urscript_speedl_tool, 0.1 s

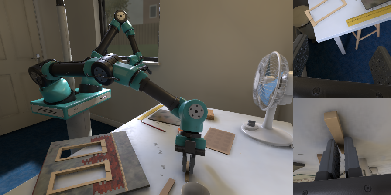R 142 374 431, -11 91 -41, 97 0 -26, 11. L -6 183 1251, 61 54 -58, -78 28 -56, 94. Camera 396, 0 29 96, 100 -1 0

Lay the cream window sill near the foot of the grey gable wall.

speedl(in_tool([-0.013, -0.014, -0.093, 0.00, 0.00, -0.10]), a=5) # right
rq_move(255) # right
speedl(in_tool([0.000, 0.000, 0.000, 0.00, 0.00, 0.00]), a=5) # left
rq_move(0) # left
